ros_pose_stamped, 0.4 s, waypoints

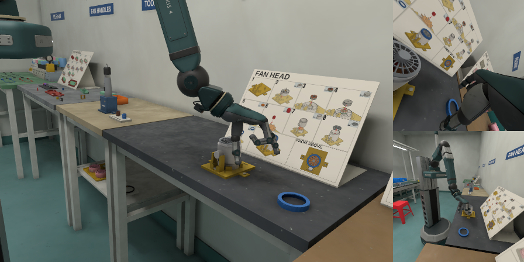R 652 -232 91, 20 -29 -94, 97 -11 24, 57, tips 15 -3 125, 15 96 126, 6 43 74. Base. Camera 321 -860 343, 26 93 -27, 97 -26 4
pose: {position: {x: 0.6517, y: -0.2320, z: 0.0912}, orientation: {x: 0.744, y: 0.644, z: -0.019, w: 0.176}}
gripper: {position: 0.0572}
thumb: {thumb_x: 0.0150, thumb_y: -0.0027, thumb_z: 0.1246}
index: {index_x: 0.0153, index_y: 0.0955, index_z: 0.1256}
middle: {middle_x: 0.0063, middle_y: 0.0435, middle_z: 0.0739}
base: {forward: 0.0000, left: 0.0000, turn_left: 0.000}

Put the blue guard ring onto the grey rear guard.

pose: {position: {x: 0.7023, y: -0.2941, z: 0.0564}, orientation: {x: 0.596, y: 0.745, z: -0.176, w: 0.242}}
thumb: {thumb_x: 0.0150, thumb_y: -0.0026, thumb_z: 0.1246}
index: {index_x: 0.0154, index_y: 0.0957, index_z: 0.1256}
middle: {middle_x: 0.0063, middle_y: 0.0435, middle_z: 0.0740}
